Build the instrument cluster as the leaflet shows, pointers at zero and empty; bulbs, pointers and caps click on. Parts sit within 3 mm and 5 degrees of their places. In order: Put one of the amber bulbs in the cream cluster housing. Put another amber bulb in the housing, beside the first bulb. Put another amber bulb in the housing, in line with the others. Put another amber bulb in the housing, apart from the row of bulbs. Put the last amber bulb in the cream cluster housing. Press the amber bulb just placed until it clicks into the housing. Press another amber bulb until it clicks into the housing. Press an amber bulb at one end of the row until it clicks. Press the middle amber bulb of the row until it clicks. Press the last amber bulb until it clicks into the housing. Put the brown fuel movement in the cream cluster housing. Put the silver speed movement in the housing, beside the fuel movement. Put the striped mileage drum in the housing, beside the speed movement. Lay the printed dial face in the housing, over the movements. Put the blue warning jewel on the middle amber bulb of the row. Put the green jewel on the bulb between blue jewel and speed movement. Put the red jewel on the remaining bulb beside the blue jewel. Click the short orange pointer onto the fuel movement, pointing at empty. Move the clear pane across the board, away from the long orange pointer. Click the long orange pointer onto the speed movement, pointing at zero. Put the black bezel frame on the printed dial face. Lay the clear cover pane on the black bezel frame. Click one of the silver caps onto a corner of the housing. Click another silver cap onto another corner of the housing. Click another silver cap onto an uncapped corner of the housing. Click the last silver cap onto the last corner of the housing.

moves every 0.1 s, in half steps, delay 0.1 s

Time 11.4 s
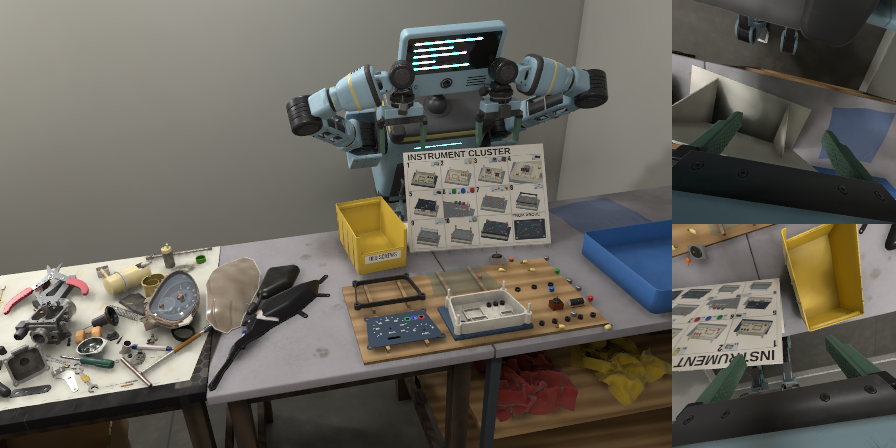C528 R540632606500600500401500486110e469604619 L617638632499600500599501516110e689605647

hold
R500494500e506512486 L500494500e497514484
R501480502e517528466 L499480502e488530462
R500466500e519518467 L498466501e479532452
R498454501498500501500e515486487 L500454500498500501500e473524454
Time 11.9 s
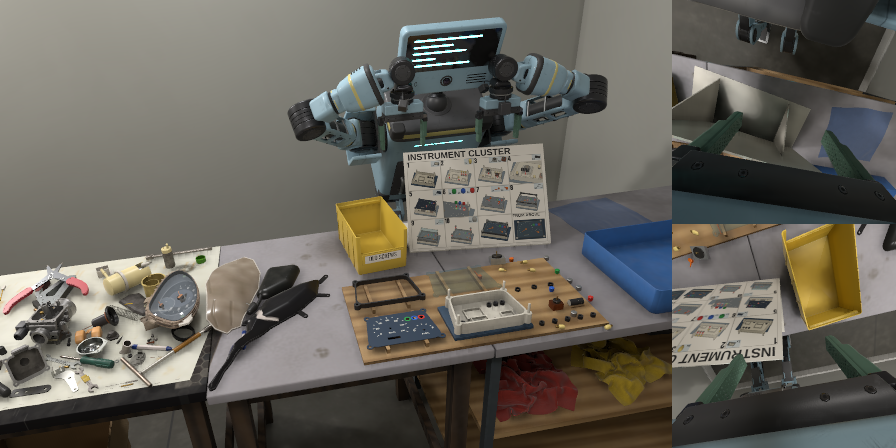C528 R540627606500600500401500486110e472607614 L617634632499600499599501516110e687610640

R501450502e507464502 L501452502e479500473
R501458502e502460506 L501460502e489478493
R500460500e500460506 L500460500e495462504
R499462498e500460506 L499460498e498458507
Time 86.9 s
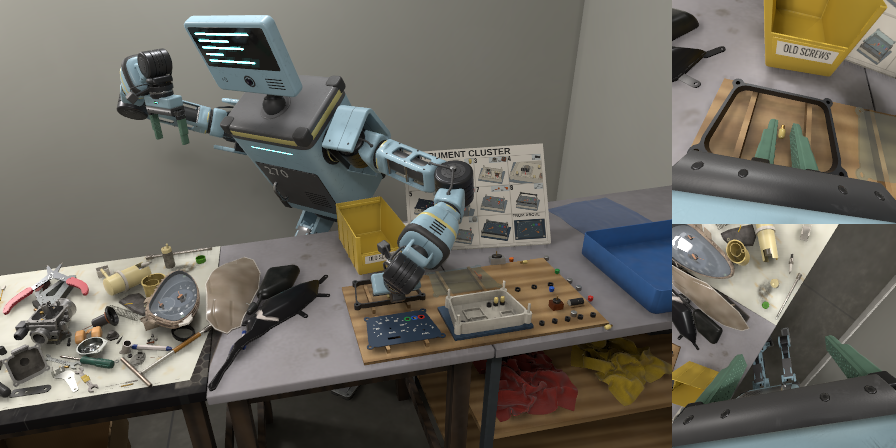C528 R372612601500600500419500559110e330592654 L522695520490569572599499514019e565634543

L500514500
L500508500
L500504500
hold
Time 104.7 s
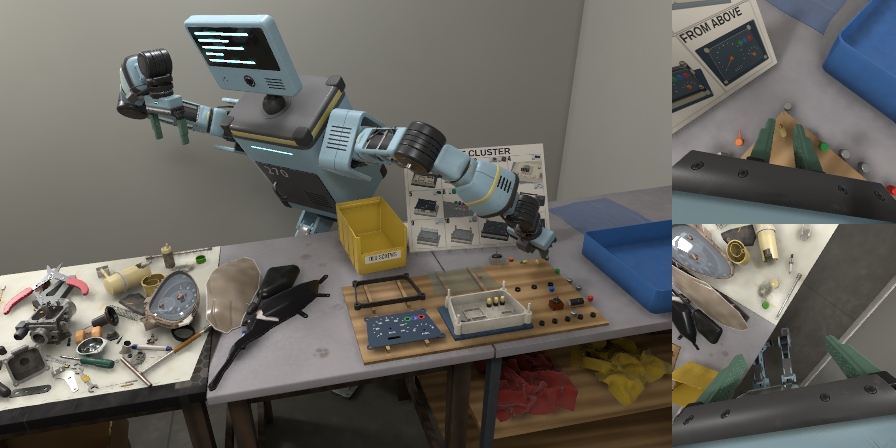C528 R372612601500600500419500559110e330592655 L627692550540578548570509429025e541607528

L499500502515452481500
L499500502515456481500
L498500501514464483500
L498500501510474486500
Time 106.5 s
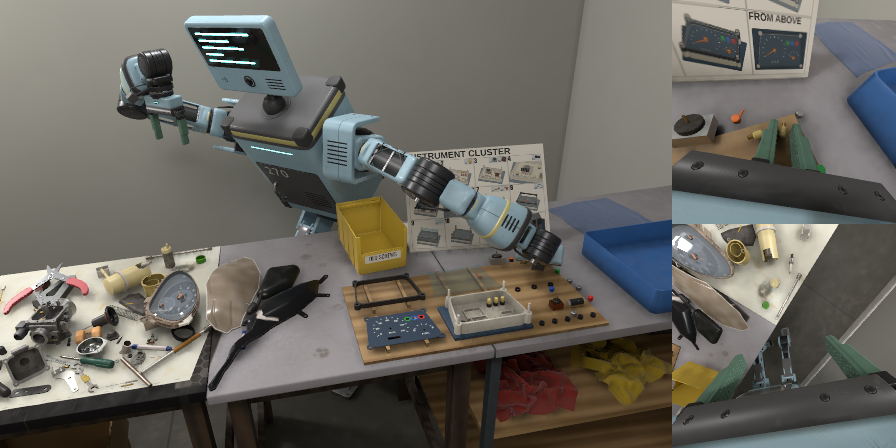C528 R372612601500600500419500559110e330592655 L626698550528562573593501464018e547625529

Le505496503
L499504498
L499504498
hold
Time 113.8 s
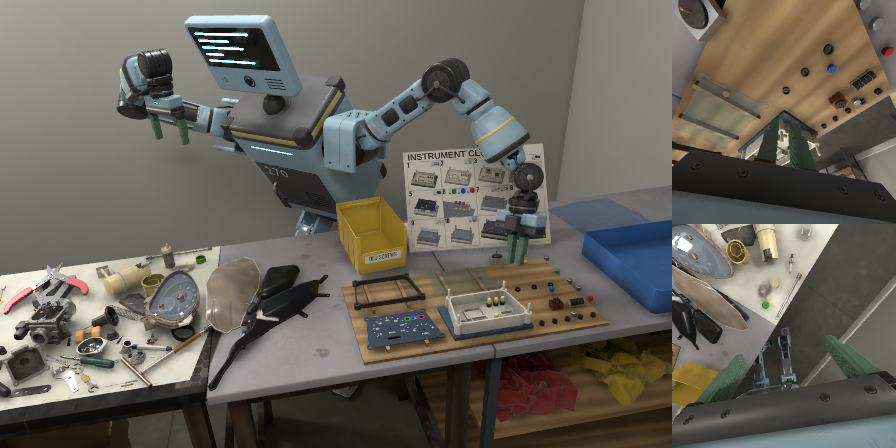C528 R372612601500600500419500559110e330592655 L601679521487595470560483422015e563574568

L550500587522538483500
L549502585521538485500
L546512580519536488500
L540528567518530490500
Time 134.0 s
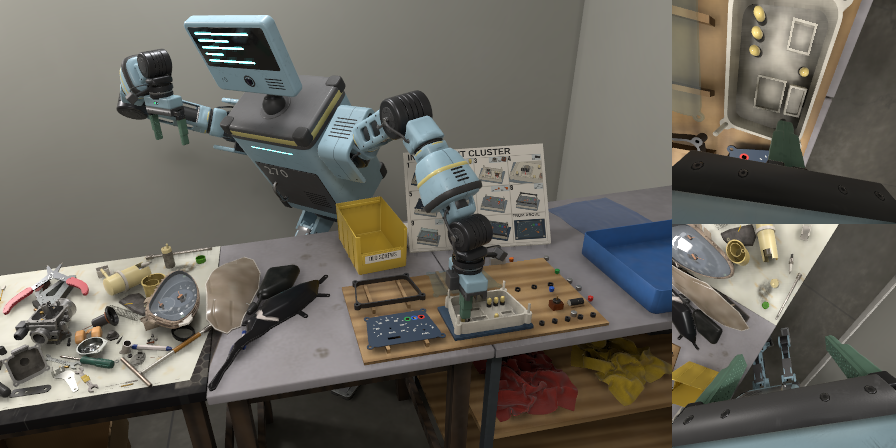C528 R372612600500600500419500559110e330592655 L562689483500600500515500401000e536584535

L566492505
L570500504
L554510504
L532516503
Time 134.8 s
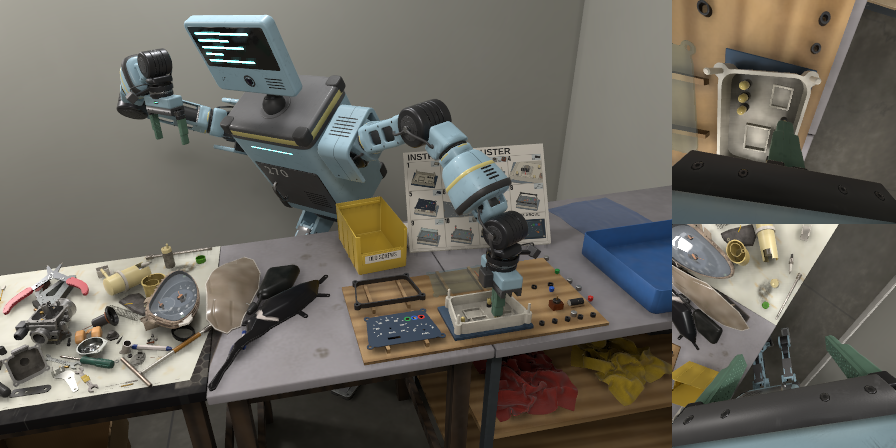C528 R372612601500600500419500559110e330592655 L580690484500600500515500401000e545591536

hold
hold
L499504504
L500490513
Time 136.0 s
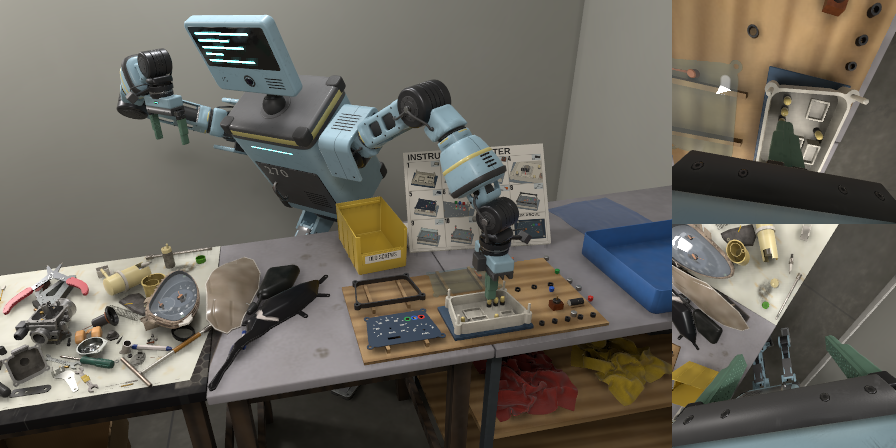C528 R372612601500600500419500559110e330592655 L580689499500600499515499401000e546581543

L500520500
L498524501
hold
hold
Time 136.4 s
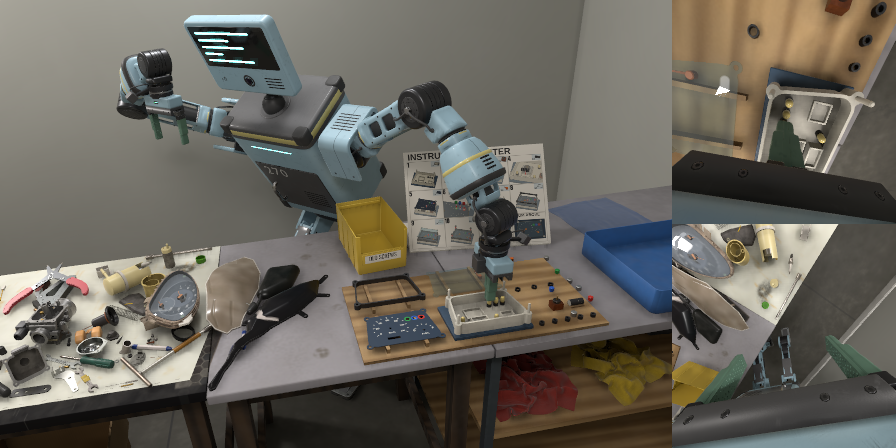C528 R372612601500600500419500559110e330592655 L580690499501600499515499401000e546582543

hold
L505502503
L511486503
L520486502
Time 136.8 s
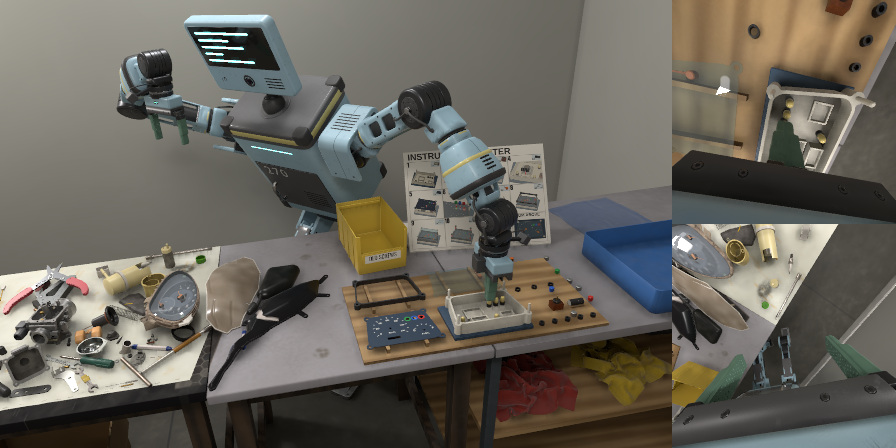C528 R372612601500600500419500559110e330592655 L580690500500600499515499401000e546582543

L520498504
L513514502
L506520498
L502520499
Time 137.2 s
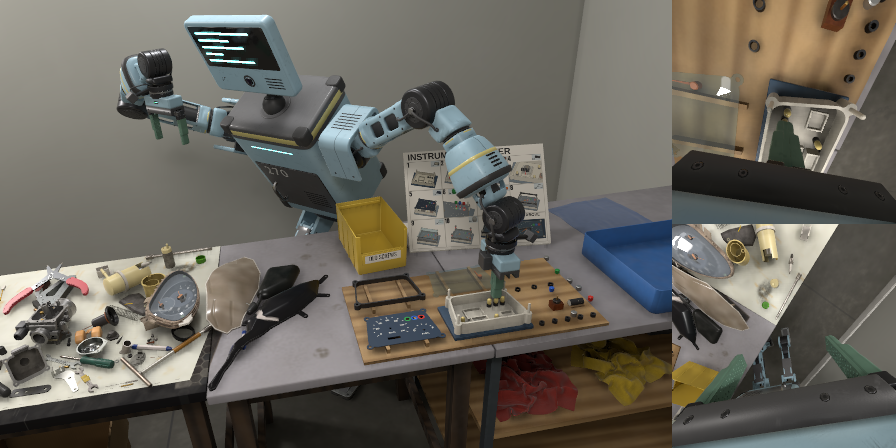C528 R372612601500600500419500559110e330592655 L584690500500600499515500401000e548583544

L500522500
hold
hold
L509504501
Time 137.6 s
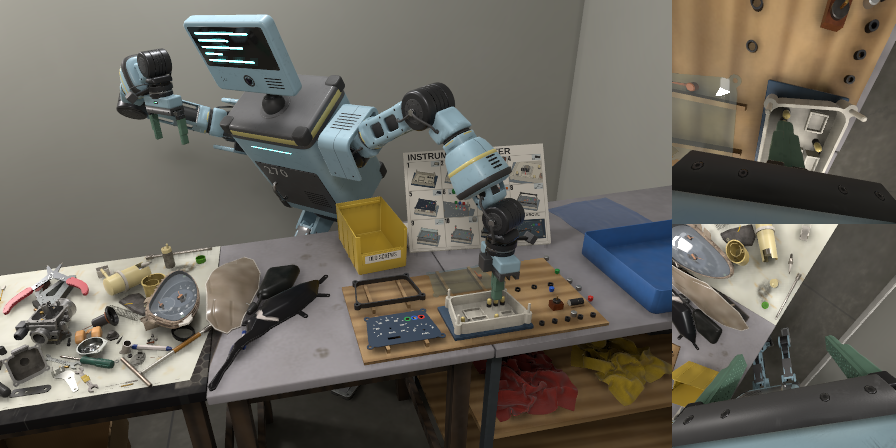C528 R372612601500600500419500559110e330592655 L584690500500600499515499401000e549583543

L516488504
L520488504
L518496503
L511510503
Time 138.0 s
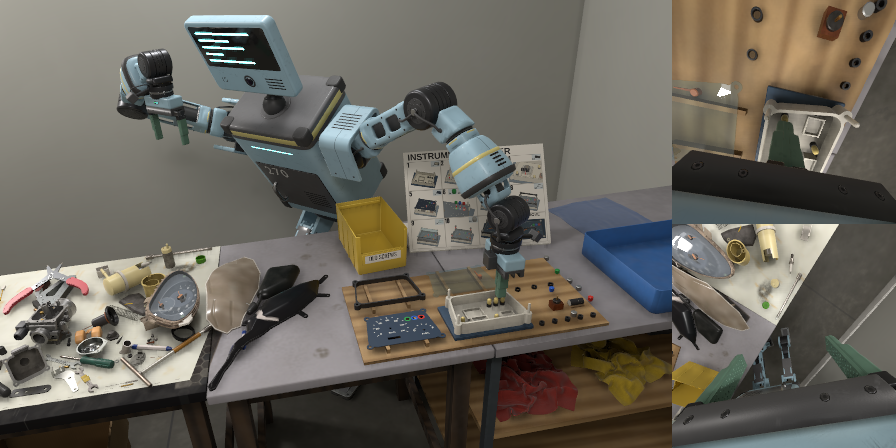C528 R372612600500600500419500559110e330592655 L587689500500600500515500401000e550583544

L504518501
L500520500
L500522500
hold
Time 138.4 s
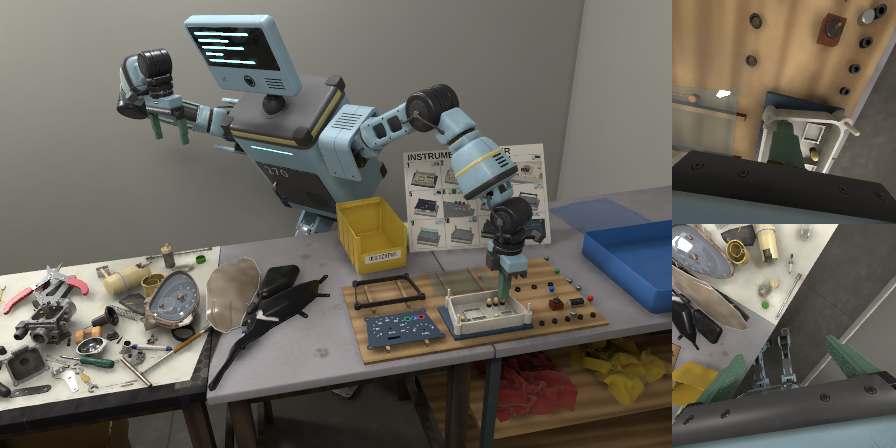C528 R372612601500600500419500559110e330592655 L588690501500600499515499401000e551584544

L500522500
hold
hold
L500508500
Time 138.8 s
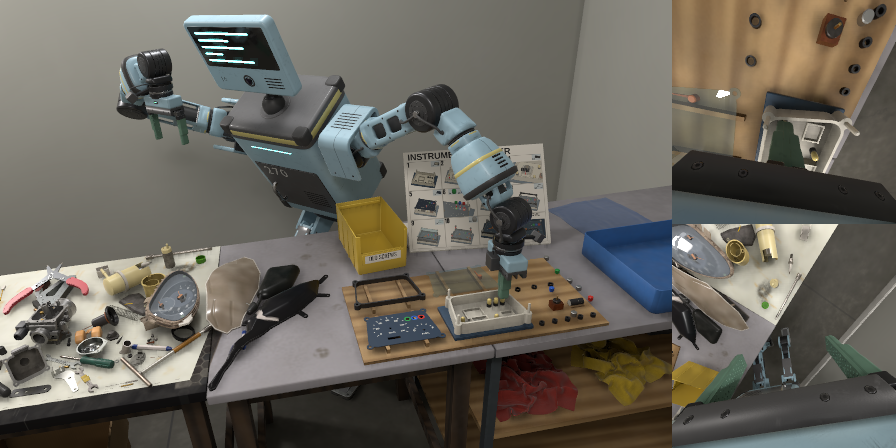C528 R372612601500600500419500559110e330592655 L588690501500600499515499401000e551585544

L500494500
L499482498
L498476501
L499482502
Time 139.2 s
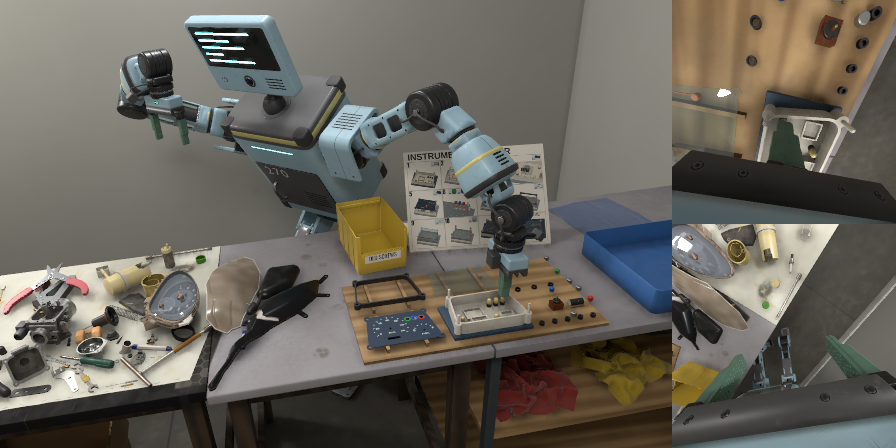C528 R372612600500600500419500559110e330592655 L588688501500600500515500401000e550583544

L500494500
hold
hold
L500490500500500500515
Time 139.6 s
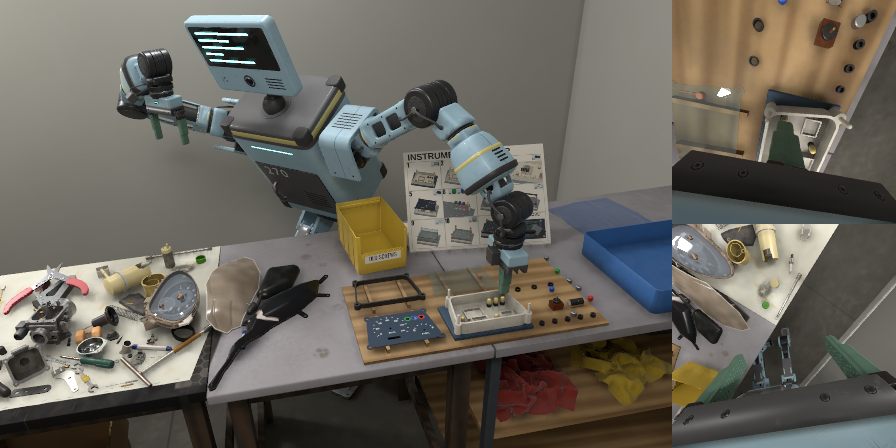C528 R372612601500600500419500559110e330592655 L588687501500600500515500401000e550582545

L500478500
L504464499500504500500
L508458500500512500500
L518468499500524500500
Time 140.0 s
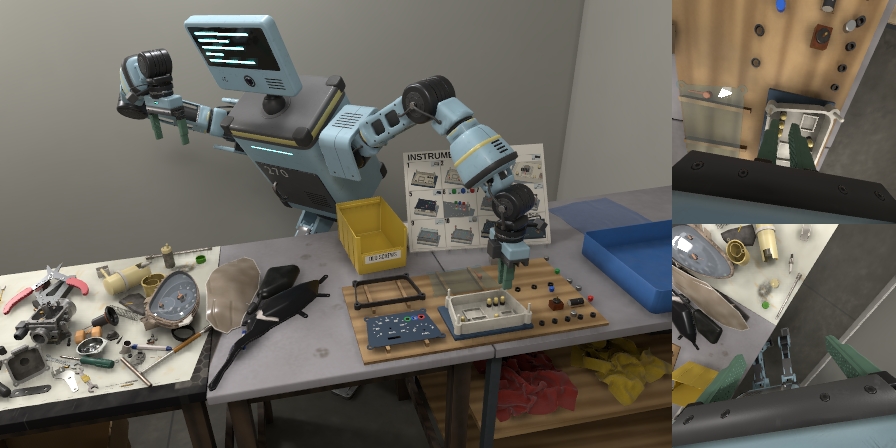C528 R372612601500600500419500559110e330592655 L589681501500600499513499401015e549579546

L527482498500536500500
L535494498500548500500
L539498498500556500500
L542500500502560499500
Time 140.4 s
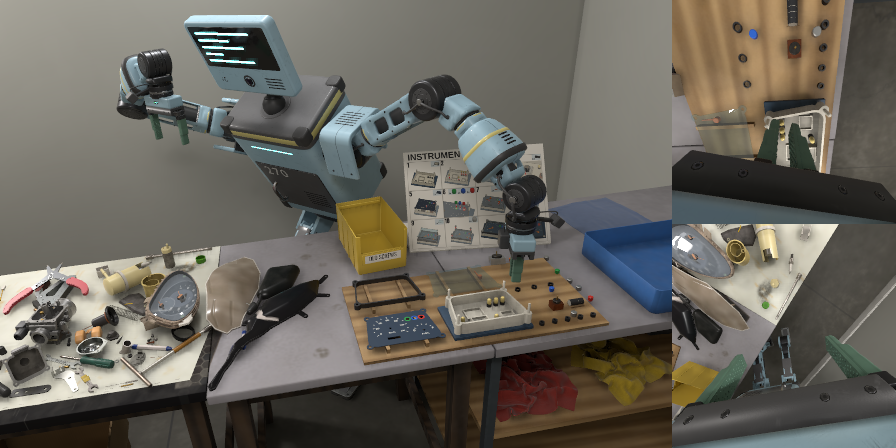C528 R372612601500600500419500559110e330592655 L595677500500600499482500402015e553580550

L543500497499560498500
L543502497500560500500
L543502497500560500500
L543500497500560500500
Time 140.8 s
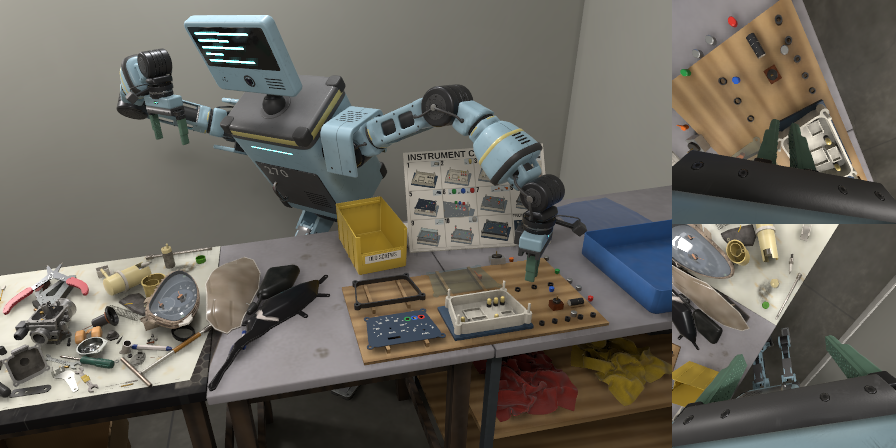C528 R372612601500600500419500559110e330592655 L605677500500600500440500420015e561586553

L543500497500560500500
L543500497500560500500
L541502498499560498500
L537506499499552498500
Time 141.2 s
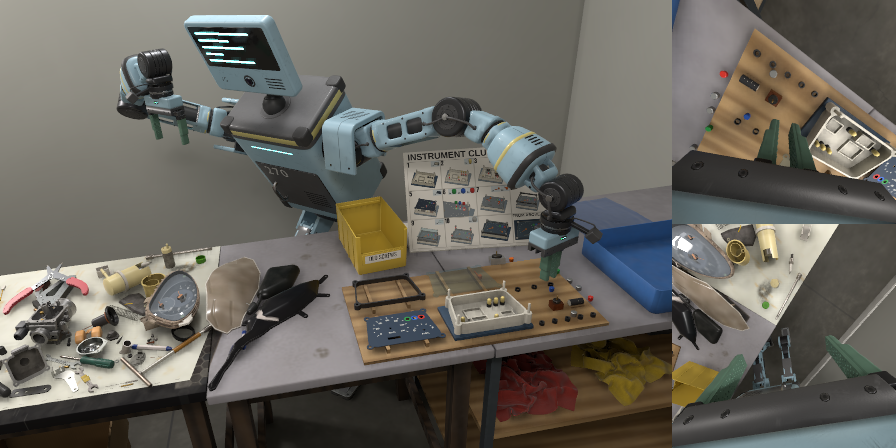C528 R372612601500600500419500559110e330592655 L615677499500600500410500456015e568594555

L529514499500542500500
L518530499500528500500
L512544498500516500500
L506540500
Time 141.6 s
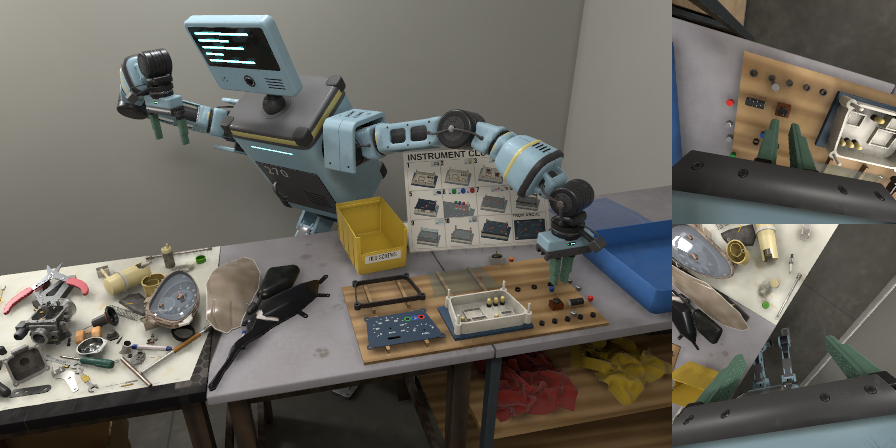C528 R372612601500600500419500559110e330592655 L621683499501600500401501483015e572604554

L502528499
L500512500499500498500
hold
hold
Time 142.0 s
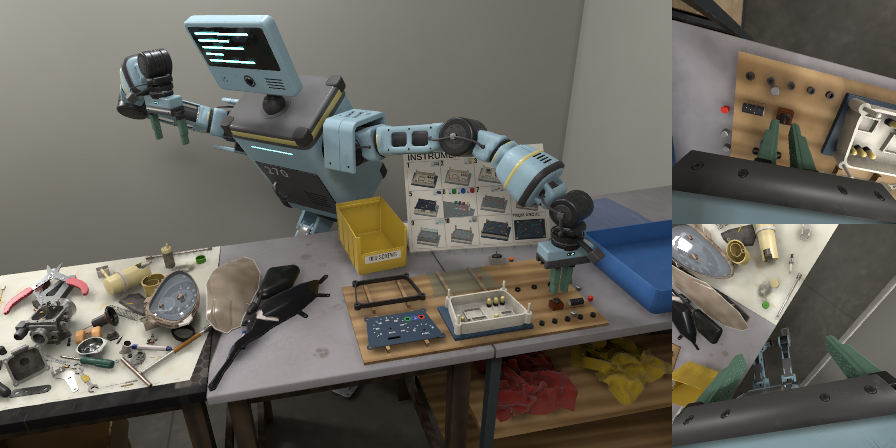C528 R372612601500600500419500559110e330592655 L621687499501600500401501484015e572607554

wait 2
L500504500500502500521
L498510501
L498518501
L500524500
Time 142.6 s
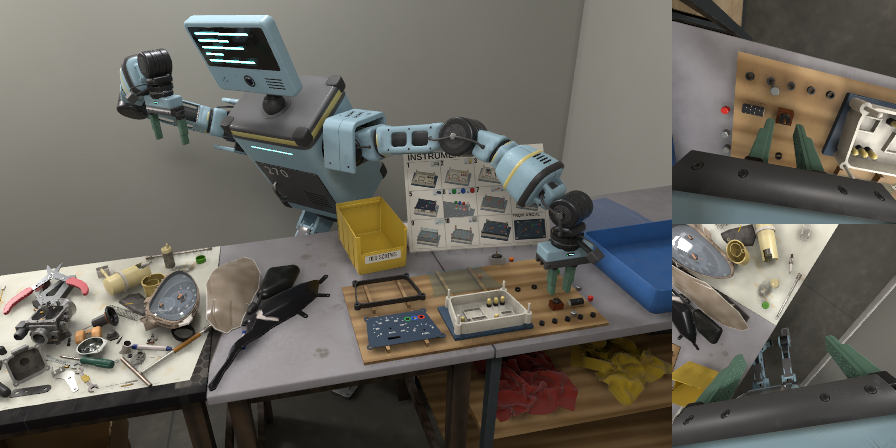C528 R372612601500600500419500559110e330592655 L621688499501600500401501485036e572607554

L502528499
L499530498
L500524500
L500518500
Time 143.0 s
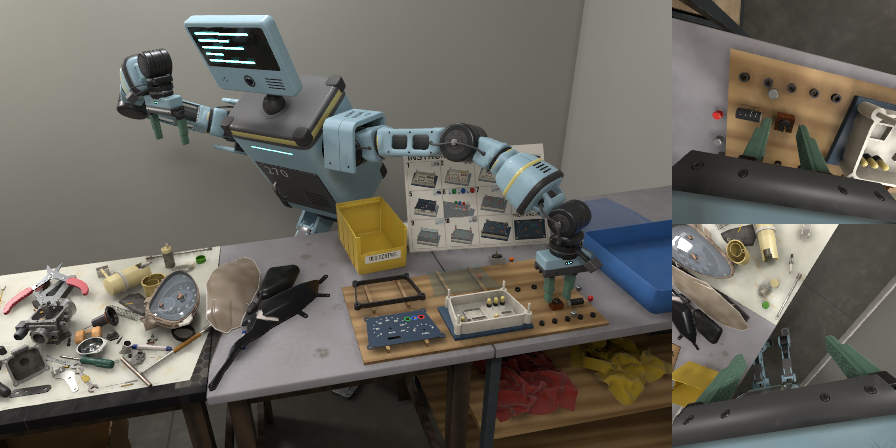C528 R372612601500600500419500559110e330592655 L621694499501600500401501485036e573611553

L500512500
L502506499
L502502499
hold
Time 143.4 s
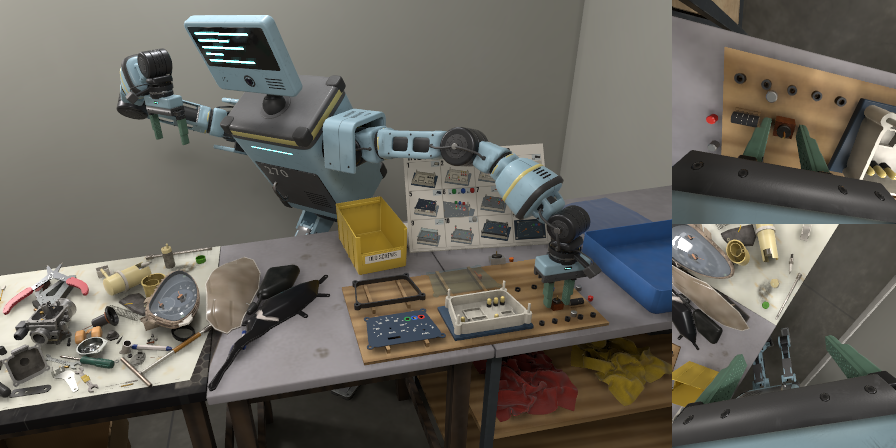C528 R372612601500600500419500559110e330592655 L621696499501600500401501485036e573613553

hold
L500500500500500500464
hold
hold
hold
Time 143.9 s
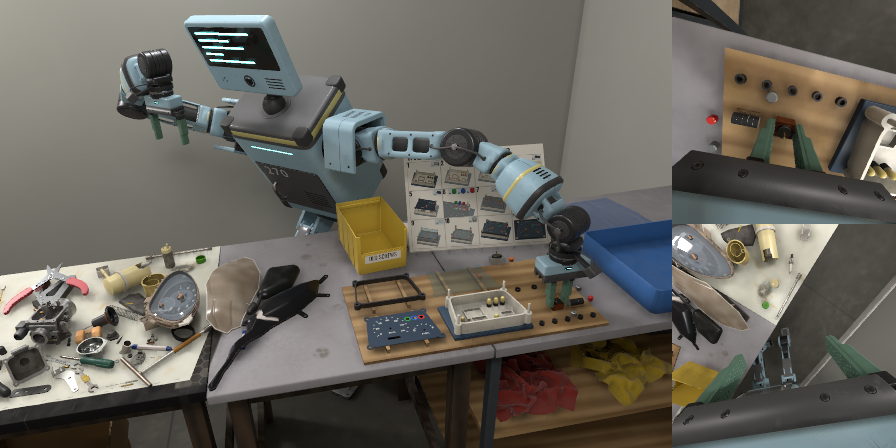C528 R372612601500600500419500559110e330592655 L621696499501600500401501485025e573613553

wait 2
L498494501
L496486501
L488470495
L474454489
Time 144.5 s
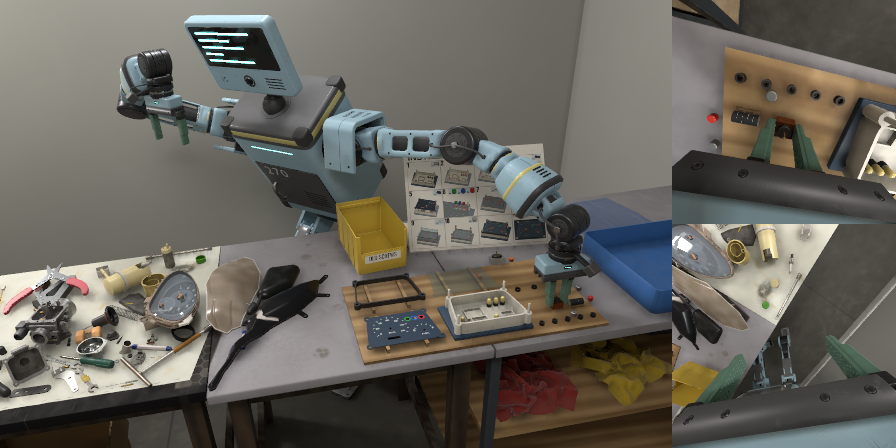C528 R372612601500600500419500559110e330592655 L620694499501600500401501485025e572609553

L454450485
L433460479501500502500
L421476474
L414490472
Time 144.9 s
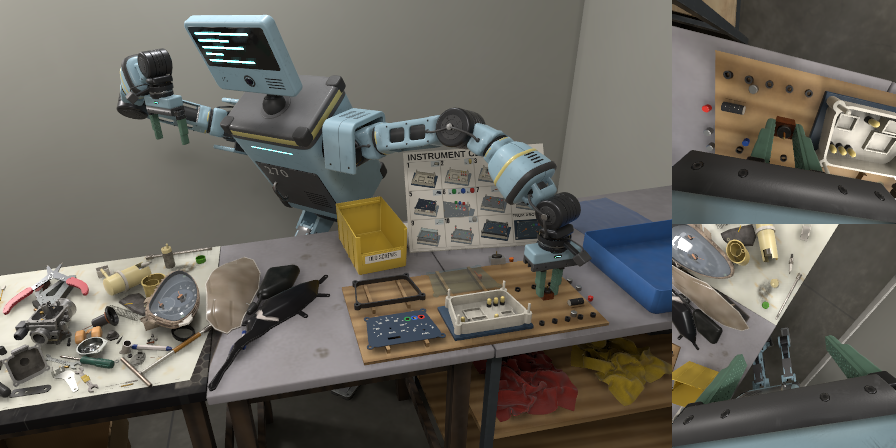C528 R372612601500600500419500559110e330592655 L610685496501600500401501485025e569599553

L418498473e468466483
L430500477e472476484
L449506482
L467516489
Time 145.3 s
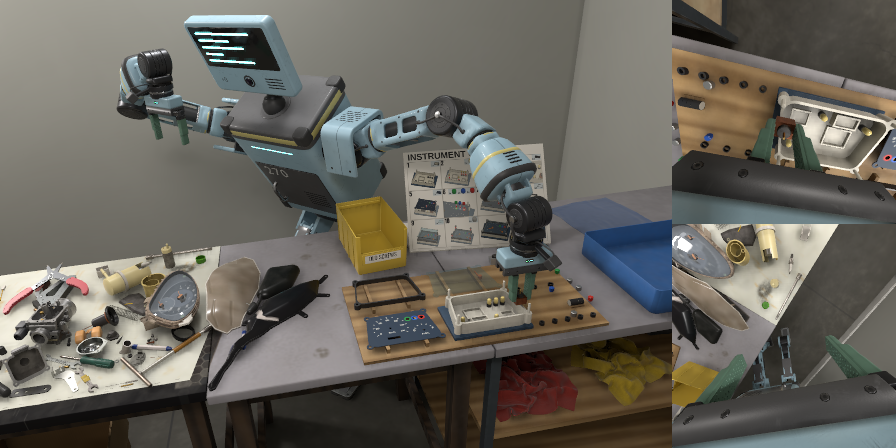C528 R372612601500600500419500559110e330592654 L591685490501600500401501485025e563592550

L486524496
L496524499
L499516498500498500500
hold
